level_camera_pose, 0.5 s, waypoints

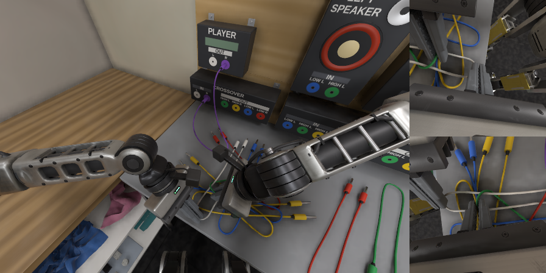R 32 413 160, -43 89 18, 40 0 92, 6. L -19 414 106, 50 81 -31, -52 0 -85, 2. Base. Head 0 49. Camera 1242, 0 75 66, 100 0 0
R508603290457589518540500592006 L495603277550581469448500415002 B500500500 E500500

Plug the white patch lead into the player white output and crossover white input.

R508602290457589518540500592000 L490604267550581469448500415000
